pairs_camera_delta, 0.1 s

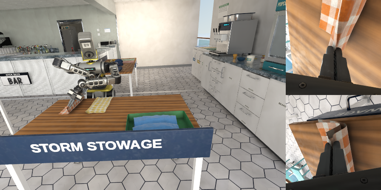R -591 -24 1486, -54 77 33, 84 51 19, 2. L -596 82 1228, -54 84 13, 84 51 19, 2. Base. Camera 1377, -6 -93 -38

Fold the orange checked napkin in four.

R: position x=+18 y=+12 z=+5 rotation rx=-0.1 ry=-0.4 rz=+1.0 grip=-2 | L: position x=+20 y=+12 z=+5 rotation rx=-0.1 ry=-0.4 rz=+1.0 grip=-1 | base forward=+0 left=+0 turn_left=+0.0
